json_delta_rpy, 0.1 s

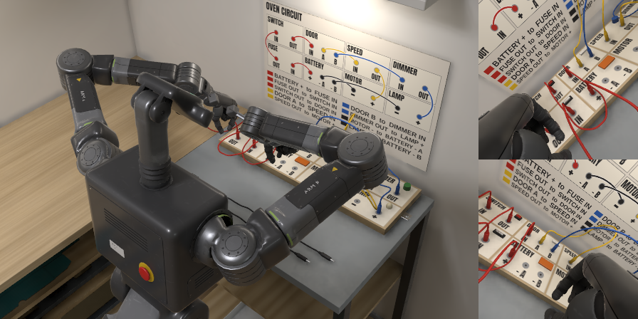R 458 28 148, 1 7 -100, 100 -1 1, 5, tips 15 33 124, 16 61 126, 6 44 73, -10 40 66, -21 39 59. L 473 238 138, -7 -5 -100, -97 22 6, 5, tips 15 -32 124, 16 -60 126, 6 -44 74, -10 -40 66, -22 -39 59. Base. Camera -477 -747 1186, 54 53 -65, 67 -74 -5

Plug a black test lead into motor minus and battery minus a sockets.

{"right": {"position": {"x": -1.8, "y": -16.3, "z": 0.6}, "rotation": {"roll": -3.9, "pitch": 0.0, "yaw": -0.1}, "grip": 0.04}, "left": {"position": {"x": -2.0, "y": 0.9, "z": 0.3}, "rotation": {"roll": 3.8, "pitch": -0.9, "yaw": 0.7}}}
